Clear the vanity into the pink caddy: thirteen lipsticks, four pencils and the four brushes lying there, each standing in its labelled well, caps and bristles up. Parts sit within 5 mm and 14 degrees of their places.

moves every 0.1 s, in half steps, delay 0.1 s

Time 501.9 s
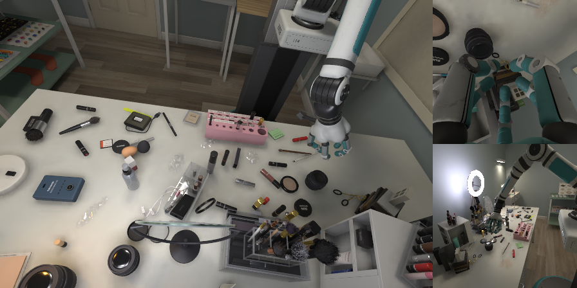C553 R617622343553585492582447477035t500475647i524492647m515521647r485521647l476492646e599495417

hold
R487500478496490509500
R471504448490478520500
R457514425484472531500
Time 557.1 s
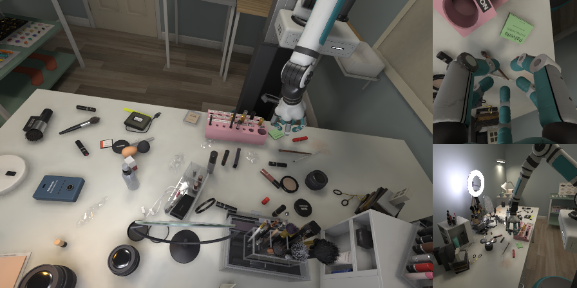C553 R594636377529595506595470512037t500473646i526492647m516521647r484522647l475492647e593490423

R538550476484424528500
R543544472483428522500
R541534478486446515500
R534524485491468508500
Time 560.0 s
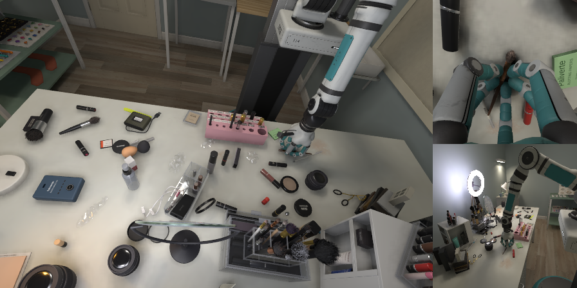C553 R605661368500600499563501577014t500483644i515497644m507510642r493513644l485495644e608505408

Rt500504499r500494498
hold
hold
R499486504i494497498m499498499r499493498l506504497
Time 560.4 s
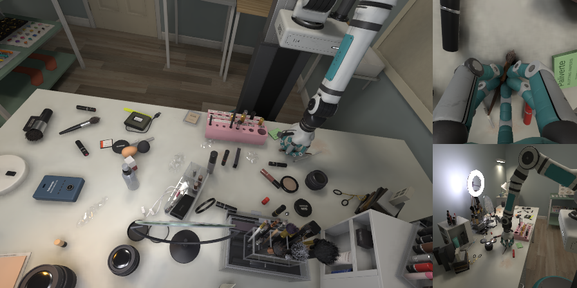C553 R605661368500600499563501577012t500484645i515497644m506508643r493513644l486494645e608505408

R496466502500500500500
R484450501t500506498i494497498l506505497
R470442510500500503500m499499499l506505496
R452434521507500508500t500506497l507505496
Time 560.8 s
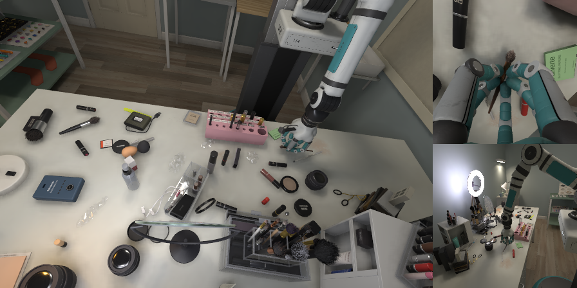C553 R602654369499600499563501577011t500484645i514497644m506508642r493512644l486495645e607500412

R436428529514502515500i493501497m498498499r503494497l507503497
R431430525517504528500t500503498l507503496
R432432517517504540500t500502499i493502496
R427432510515506554500t500503499i494501497
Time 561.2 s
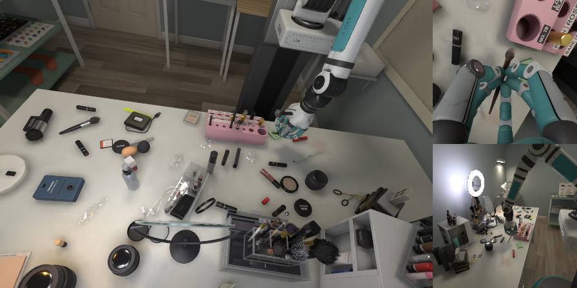C553 R588638374484598508564504577008t500487644i513497644m506507642r494512644l488495645e605490420

R416430505511508566500
R408434506508510576500
R405442513507508583500i493501497
R412454521506504585500m498498499
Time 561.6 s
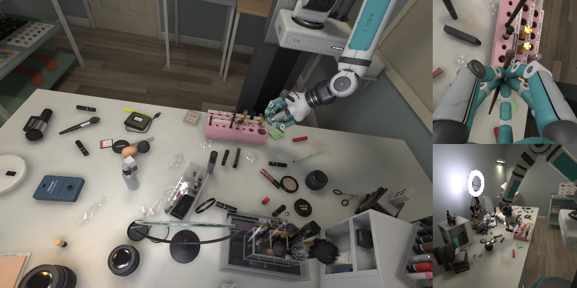C553 R568623376440578518561530573007t500487644i513497644m505507642r494512644l488495644e609489421

R424468525506500585500
R438482523506496572500
R450492517503494550500
R464502511500494530500
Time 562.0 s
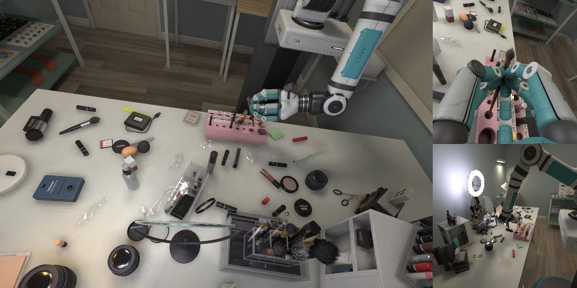C553 R552616381408534520536555575007t500487644i513497645m505507643r494512644l488495645e611501411

R481518508
R494520505
R499510502
hold
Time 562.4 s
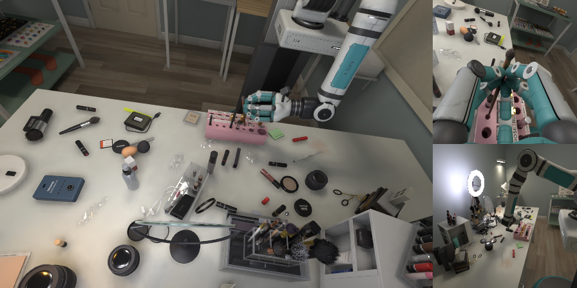C553 R548619382405525518530558576007t500487644i513497645m505507643r494512644l488495645e610507406

hold
hold
hold
R500500503
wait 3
R500508503498502499500
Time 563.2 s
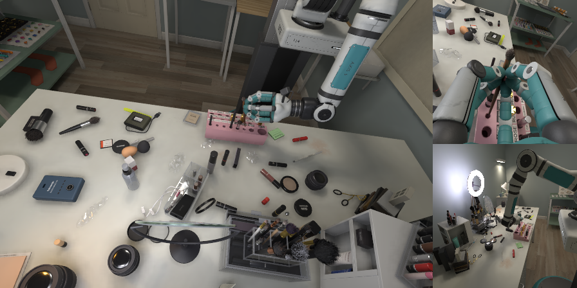C553 R548619382405525518530558576007t500487644i513497645m505507643r494512644l488495645e610508406

R500514503496502499500
R500514503496502499500
R499510502
R499508502
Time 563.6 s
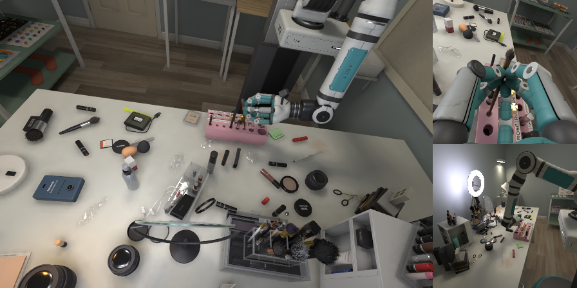C553 R549622382405526519531559574007t500487644i513497645m505507643r494512644l488495645e610509405

R499508502
R500510503
R502512501
R500508500
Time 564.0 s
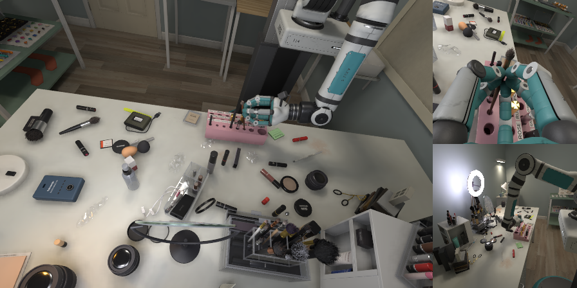C553 R549624382405526519531559574007t500487644i513497645m505507643r494512644l488495645e610511404

R499502502
hold
hold
R507502500
R518506499
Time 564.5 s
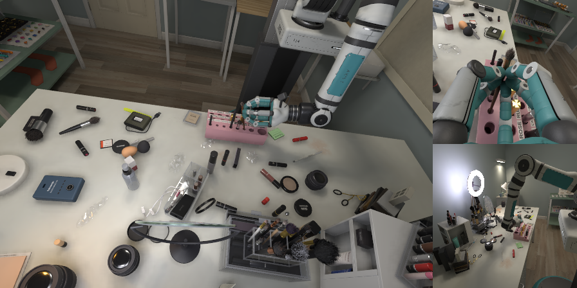C553 R549625382405526519531559574007t500487644i513497645m505507643r494512644l488495645e610512404

R522510497
R521514498
R517520498
R511526498
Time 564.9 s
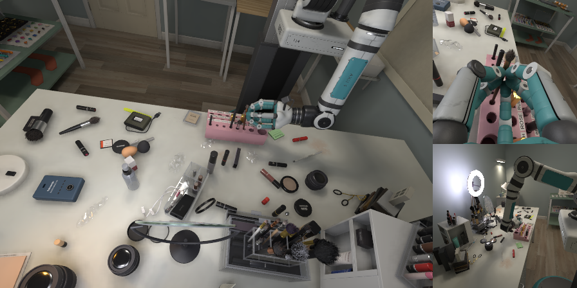C553 R553627381405526519531559574007t500487644i513498645m505507643r493511644l489496644e613515402

R507530500r504495497
R504528501
R500516503
hold
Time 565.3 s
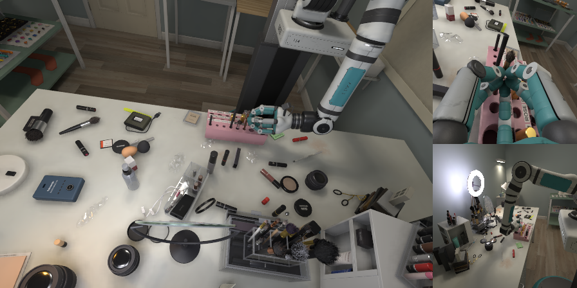C553 R556634381405526519531559574006t500487644i512498645m505507643r493510644l490497643e615520400

hold
hold
Rr503496497l504501498
Rt500500499i498499498m501501500r501499499l500501500
R499498502t500494501i505497500m506507502r497505501l493498502
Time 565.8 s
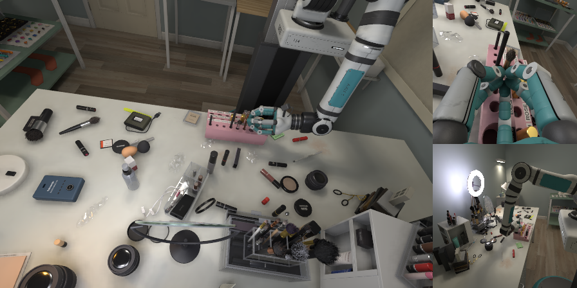C553 R556634381405526519531559574006t500487644i512497645m505507643r493510644l490496643e615521400

Rt500490502i510496502m509511504r494509502l488496503
Rt500490503i509496502m508510504r494508502
Rl493498502
Rm502503501
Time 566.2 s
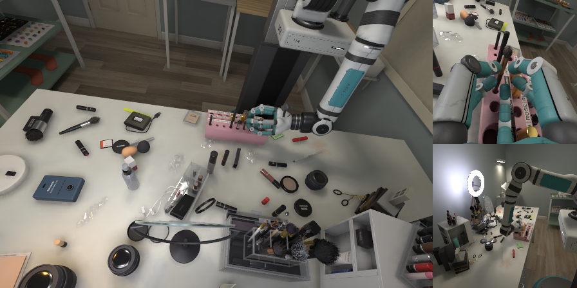C553 R556634381405526519531559574030t500476647i522493646m513518646r487518646l479493646e615521400

hold
hold
R515492496
R530482490
R528470483
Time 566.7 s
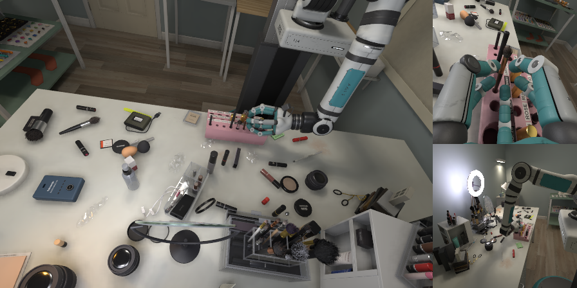C553 R557634380405526519531559574032t500476647i522492646m514519647r486519646l478493646e616520400

R514462478497504498500t500499499i501500500m501501500r499501500l498499500
R501460468485518494500t500496499i505499500m503504500r497504500l495498500
R496466462468532489500t500492500i508498500m505507500r495507500l492497500
R499478452454546485500t500490500i510497500m506509500r494509500l490497500
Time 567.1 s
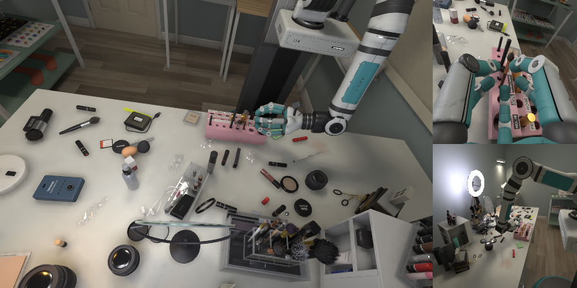C553 R561627375407529523537562569034t500474646i524492646m515520647r485520646l476492646e617515402

R505488446443558482500t500489500i511496500m506509500r493509500l489497500
R509492439440562480500t500489500i511496500m507510500r493509500l489497500
R511492433441560478500t500489500i511496500m507510500r493509500l489496500
R514486428444556481500t500489500i511496500m507510500r493510500l489496500
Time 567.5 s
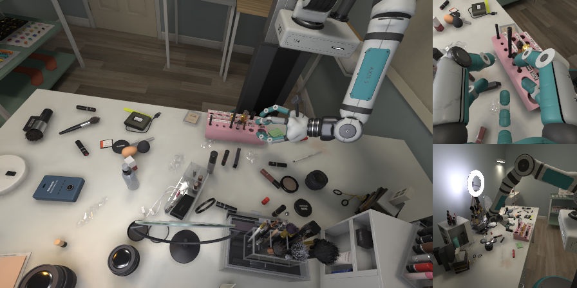C553 R563624363426554541565574519060t500461647i536488646m522530647r478530646l464489646e611512404

R515482426449552481500t500489500i511496500m507509500r493510500l489496500
R510482440460540483500t500489500i512497500m507509500r493510500l489496500
R506484459474526488500t500489500i512497500m507509500r493510500l488496500
R503490480486512495500t500492500m505507500
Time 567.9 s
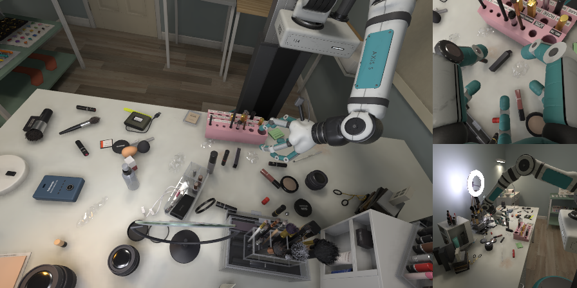C553 R567622348452578540572561466088t500447647i549484646m531542647r469542647l451484647e606512404

Ri505498500
hold
hold
B500499500
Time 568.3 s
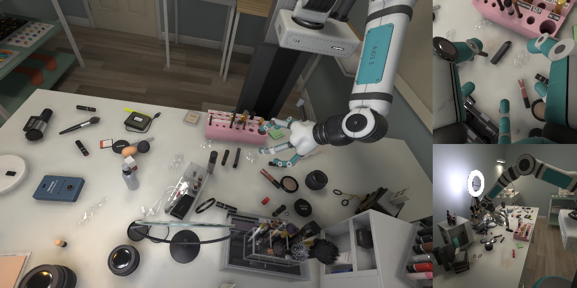C553 R568621345456582538571557459104t500439647i557481647m535548647r465549646l443481647e605511405

B502492500
B507478500
B511464500
B514453499
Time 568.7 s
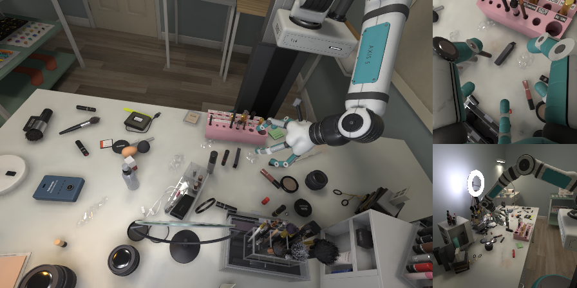C553 R562620343455581537571558459104t500439647i557481647m535548647r464549646l443481647e601511404

B515448499
B515449499
B514454499
B511464500
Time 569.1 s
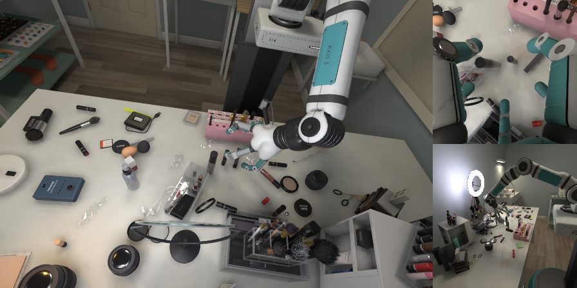C553 R538621338456582538571557459104t500439647i557481647m535548647r464549646l443481647e578511398

B507477500
hold
hold
hold
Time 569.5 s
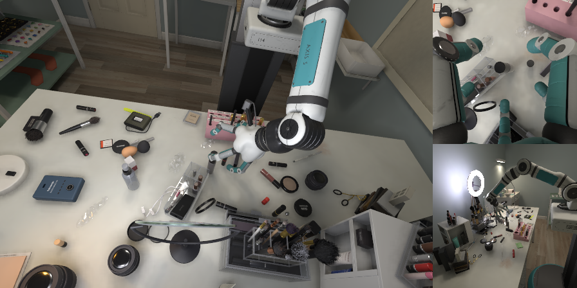C553 R529621336456582538571557459104t500439647i557481647m535548647r464549646l443481647e567511396

hold
hold
hold
hold
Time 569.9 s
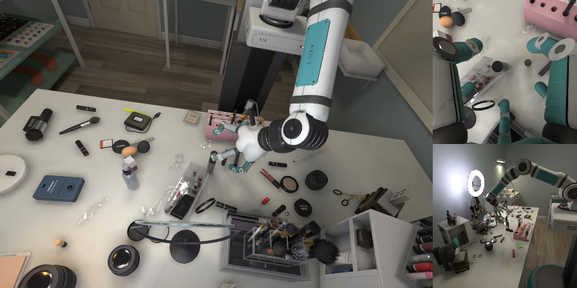C553 R530621336456581538571557459104t500439647i557481647m535548647r464549646l443481647e567511396

hold
R500500500498502499500
R501512486491512496500
R502524471480526493500
